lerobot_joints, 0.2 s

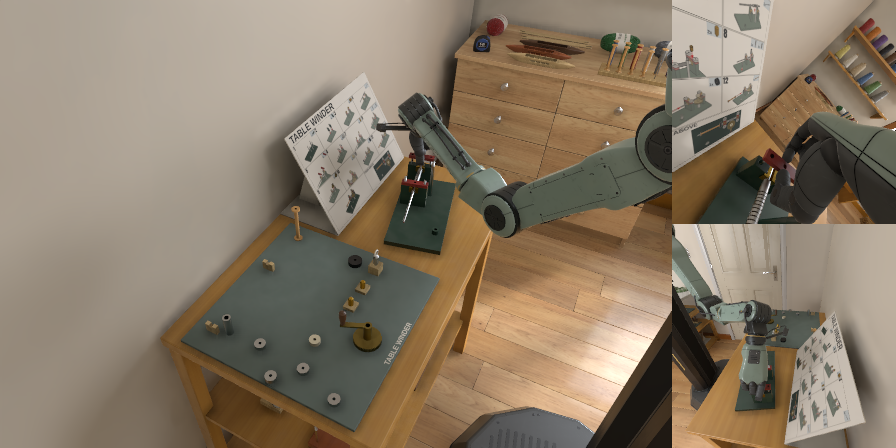R joints 38 34 75 -34 -87 42, 535 -503 105, -14 -5 -99, 2 -100 5, 5, tips 22 39 128, 25 71 130, 8 54 76, -13 52 67. Torso joints 673. Base. Camera 332 761 976, 26 -70 -66, -94 -34 -2
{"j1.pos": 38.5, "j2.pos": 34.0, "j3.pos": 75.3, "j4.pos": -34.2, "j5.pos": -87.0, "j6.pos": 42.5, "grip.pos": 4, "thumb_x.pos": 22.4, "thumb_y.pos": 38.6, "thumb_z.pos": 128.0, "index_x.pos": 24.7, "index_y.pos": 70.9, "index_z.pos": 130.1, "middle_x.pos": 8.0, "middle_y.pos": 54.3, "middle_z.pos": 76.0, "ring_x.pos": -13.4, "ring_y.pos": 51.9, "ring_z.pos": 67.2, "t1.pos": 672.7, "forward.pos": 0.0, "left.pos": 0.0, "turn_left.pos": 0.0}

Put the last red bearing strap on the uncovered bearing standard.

{"j1.pos": 38.5, "j2.pos": 33.9, "j3.pos": 74.8, "j4.pos": -34.2, "j5.pos": -86.4, "j6.pos": 42.8, "grip.pos": 0, "thumb_x.pos": 23.0, "thumb_y.pos": 43.3, "thumb_z.pos": 126.3, "index_x.pos": 25.5, "index_y.pos": 65.3, "index_z.pos": 127.6, "middle_x.pos": 8.1, "middle_y.pos": 54.4, "middle_z.pos": 76.0, "ring_x.pos": -13.4, "ring_y.pos": 52.0, "ring_z.pos": 67.2, "t1.pos": 672.7, "forward.pos": 0.0, "left.pos": 0.0, "turn_left.pos": 0.0}
